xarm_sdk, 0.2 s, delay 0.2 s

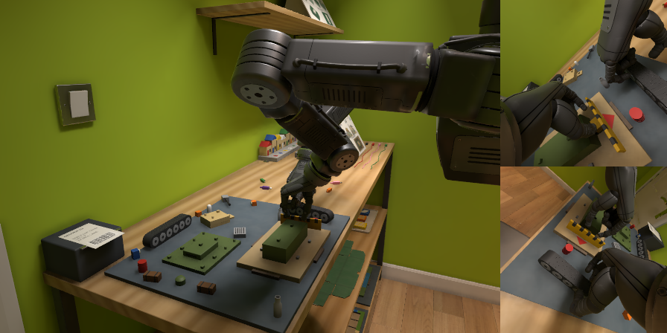R 425 -121 49, -4 -20 -98, 19 96 -21, 22, tips 13 15 90, 13 64 91, 5 36 62, -8 34 56, -18 33 50. L 412 3 64, 2 -1 -100, -100 1 -2, 17, tips 13 -19 105, 13 -60 106, 6 -36 61, -8 -34 53, -19 -34 48. Base. Camera 142 760 411, 44 -85 -27, -89 -46 -2
right.set_servo_cartesian([425.0, -120.6, 49.3, -168.1, 0.1, 169.0])
right.set_gripper_position(233)
right.move_thumb(13.2, 15.4, 90.2)
right.move_index(13.4, 63.9, 91.2)
right.move_middle(4.9, 36.3, 62.5)
right.move_ring(-8.2, 33.6, 55.7)
right.move_little(-18.1, 32.7, 50.1)
left.set_servo_cartesian([412.3, 3.4, 64.0, -179.0, -0.6, -90.6])
left.set_gripper_position(177)
left.move_thumb(13.0, -18.6, 104.5)
left.move_index(12.8, -59.6, 105.8)
left.move_middle(5.7, -36.3, 61.0)
left.move_ring(-8.3, -34.4, 52.5)
left.move_little(-18.5, -33.6, 48.1)
base.move(0.0, 0.0, 0.0)

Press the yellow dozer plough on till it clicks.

right.set_servo_cartesian([425.2, -120.6, 49.0, -168.1, 0.1, 169.0])
right.set_gripper_position(230)
right.move_thumb(13.8, 15.2, 90.0)
right.move_index(13.7, 64.0, 90.9)
right.move_middle(4.9, 36.3, 62.6)
right.move_ring(-8.2, 33.6, 55.8)
right.move_little(-17.9, 32.7, 50.6)
left.set_servo_cartesian([424.2, 2.9, 50.5, -180.0, 0.2, -88.2])
left.move_thumb(13.1, -18.3, 104.5)
left.move_index(12.8, -60.0, 105.8)
left.move_middle(5.7, -36.3, 62.5)
left.move_ring(-8.2, -34.0, 55.8)
left.move_little(-18.0, -33.0, 49.7)
base.move(-0.2, -0.1, 0.0)
